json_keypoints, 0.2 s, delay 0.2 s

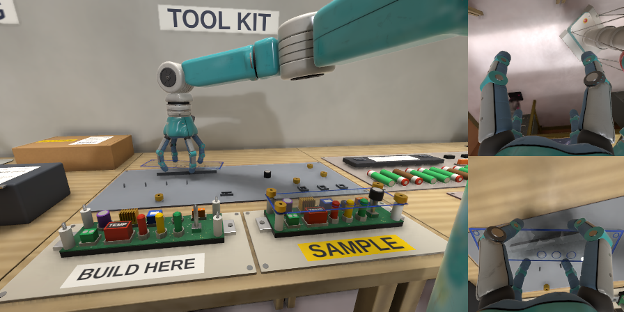R 590 -330 883, 1 0 -100, -99 12 -1, 87, tips 0 -52 124, 51 0 123, 0 49 123, -48 0 123. L 312 398 1148, 0 0 -100, 0 -100 0, 126, tips 0 73 123, 73 0 123, 0 -73 123, -73 0 123. Base. Head -46 17. Camera 142 -67 1058, 67 -69 -29, -72 -70 0
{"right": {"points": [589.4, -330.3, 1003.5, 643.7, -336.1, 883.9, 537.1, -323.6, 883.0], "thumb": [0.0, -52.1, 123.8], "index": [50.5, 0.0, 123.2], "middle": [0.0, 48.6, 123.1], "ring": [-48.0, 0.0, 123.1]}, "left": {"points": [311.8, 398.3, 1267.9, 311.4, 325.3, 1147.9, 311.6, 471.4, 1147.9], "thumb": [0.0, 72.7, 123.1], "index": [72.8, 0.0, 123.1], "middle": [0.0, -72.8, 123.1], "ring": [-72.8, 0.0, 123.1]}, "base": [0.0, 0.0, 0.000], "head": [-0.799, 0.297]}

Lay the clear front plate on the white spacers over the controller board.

{"right": {"points": [561.6, -305.0, 1050.7, 608.5, -308.2, 931.0, 516.4, -301.0, 930.4], "thumb": [0.0, -48.1, 124.0], "index": [39.9, 0.0, 122.7], "middle": [0.0, 39.3, 123.0], "ring": [-39.1, 0.0, 122.9]}, "left": {"points": [311.5, 398.4, 1267.9, 311.3, 325.4, 1147.8, 311.5, 471.5, 1147.9]}}
